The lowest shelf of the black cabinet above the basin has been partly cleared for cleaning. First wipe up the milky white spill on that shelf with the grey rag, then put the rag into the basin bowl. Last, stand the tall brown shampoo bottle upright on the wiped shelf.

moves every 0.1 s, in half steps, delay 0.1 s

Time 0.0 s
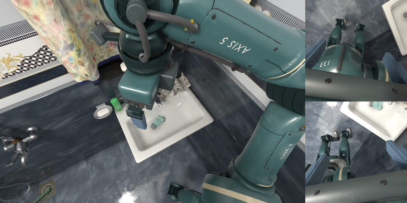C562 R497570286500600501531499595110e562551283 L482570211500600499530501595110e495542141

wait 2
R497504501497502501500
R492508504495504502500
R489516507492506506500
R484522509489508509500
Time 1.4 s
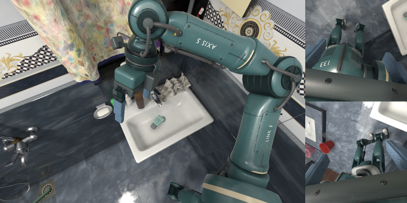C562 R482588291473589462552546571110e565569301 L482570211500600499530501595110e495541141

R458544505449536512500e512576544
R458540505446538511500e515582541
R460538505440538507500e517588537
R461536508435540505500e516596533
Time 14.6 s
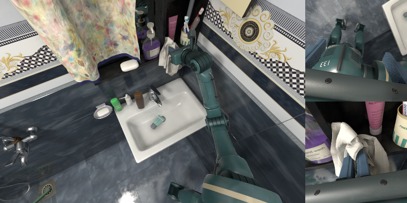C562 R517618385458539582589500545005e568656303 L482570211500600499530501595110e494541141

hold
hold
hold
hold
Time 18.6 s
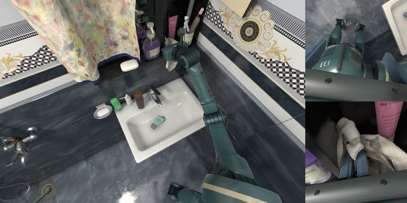C562 R509622396457537582589500546005e565653305 L483570211500600499530501595110e494541141

R508502488
R511502493
R513502500
R513502506
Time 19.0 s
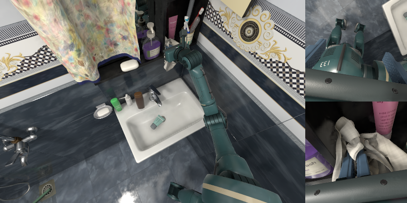C562 R511622394457537582588500547005e566654304 L482570211500600499530501595110e494541141

R511502512
R506502515
R499502516
R493502514
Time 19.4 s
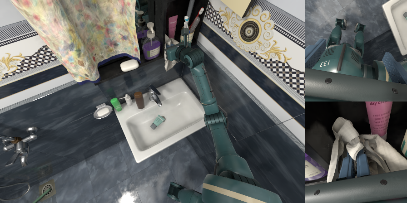C562 R513623397457538582589500546005e566653305 L482570211500600499530501595110e494541141

R488502511
R487502508
R490502505
hold
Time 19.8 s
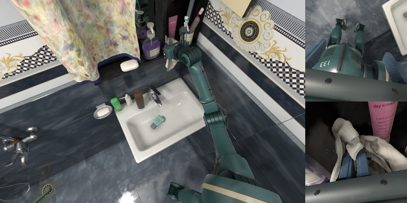C562 R511623399457537582589500546005e565652306 L482570211500600499530501595110e494541141

hold
R497502501
hold
hold
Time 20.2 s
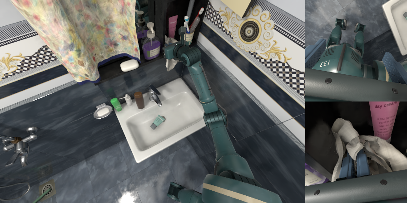C562 R510623399457537582589500546005e565652306 L482570211500600499530501595110e494541141

hold
R505504498
R513504494
R515504493
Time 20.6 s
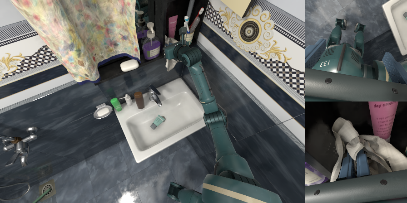C562 R511623398457537582589500547005e566653305 L482570211500600499530501595110e494541141

R518504491
R520504492
R518504491
R518504491
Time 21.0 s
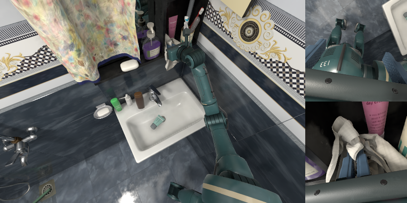C562 R515623396457537582588500547005e567655304 L482570211500600499530501595110e494541141

R520502492
R518502491
R512504489
R502504488
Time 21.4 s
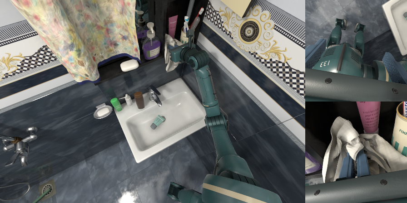C562 R518623394457537582588500547005e568656303 L482570211500600499530501595110e494541141

R493502489
R487502489
R482502490
R482502490
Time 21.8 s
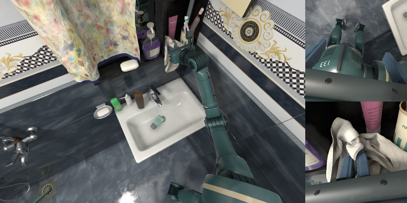C562 R516623392457537582589500546005e567657302 L482570211500600499530501595110e494541141

R482502490
R481502493
R480502497
R482502504
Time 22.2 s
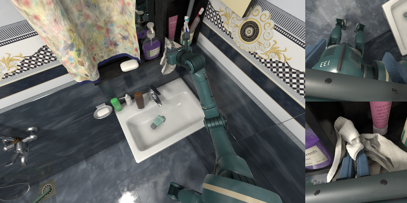C562 R513623390457537582589500546005e566657303 L483570211500600499530501595110e494541141

R485504512
R484504516
R483504518
R483504518
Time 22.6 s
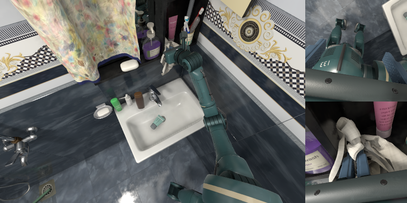C562 R511623393457537582589500546005e565655304 L483569211500600499530501595110e494541141

R483504519
R483504519
R485504518
R492504516
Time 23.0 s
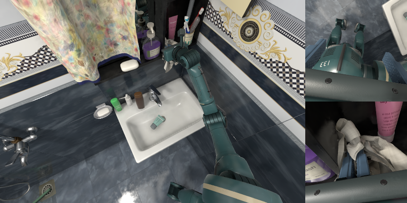C562 R509623397457537582589500546005e565653306 L483570211500600499530501595110e494541141

R501504515
R511502512
R516502508
R518502502
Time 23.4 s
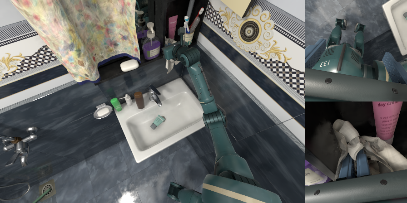C562 R510623398457537582588500547005e565652306 L482570211500600499530501595110e494541141

R518502496
R520502492
R518502491
R516502491
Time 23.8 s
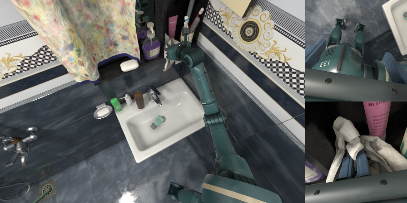C562 R514623397457537582588500547005e566654305 L482570211500600499530501595110e494541141

R517502489
R517502489
R515502488
R511502487
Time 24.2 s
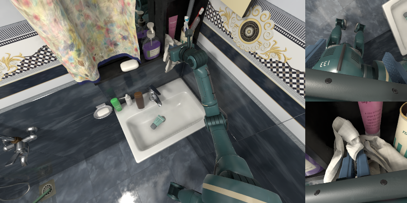C562 R517623395457537582588500547005e567656303 L482570211500600499530501595110e494541141

R505502485
R494502485
R486502491
R481502493
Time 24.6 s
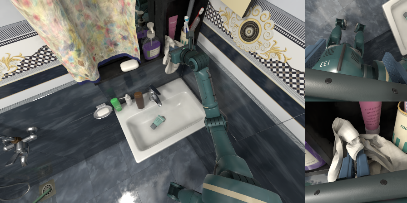C562 R517623392457537582589500546005e567657302 L483570211500600499530501595110e494541141

R480502497
R482502504
R484502509
R485502514
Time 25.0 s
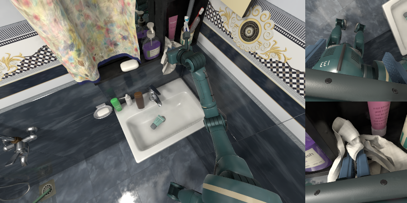C562 R513623392457537582589500546005e566656303 L482570211500600499530501595110e494541141

R487502514
R490502511
hold
hold
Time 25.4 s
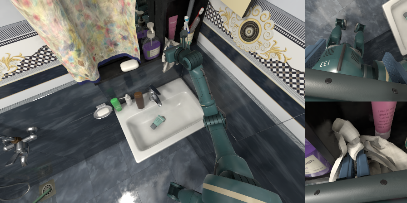C562 R511623394457537582589500546005e565655304 L482570211500600499530501595110e494541141

R499502502
hold
hold
hold
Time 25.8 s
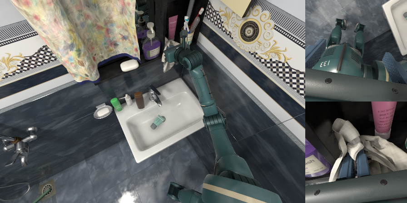C562 R511623394457537582589500546005e565655304 L482570211500600499530501595110e494541141

R499502504
R495502509
R493502514
R492502518
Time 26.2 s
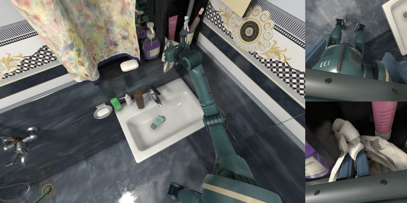C562 R511623395457537582589500546005e565654305 L482570211500600499530501595110e494541141

R491502520
R498502518
R506502515
R511502506
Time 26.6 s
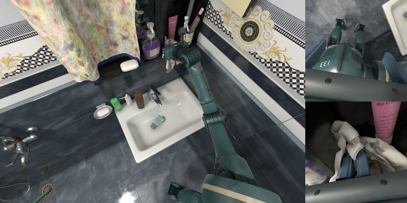C562 R510623398457537582588500547005e565652306 L482570211500600499530500595110e494541141

R515502499
R519502494
R518502491
R517502493
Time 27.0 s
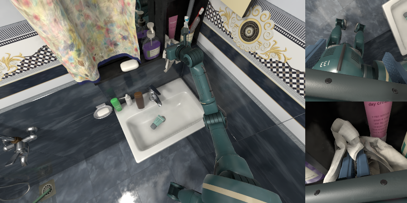C562 R514623397457537582589500547005e565654305 L482570211500600499530501595110e494541141

R517502493
R517502493e512504496
R517502493
R514500490
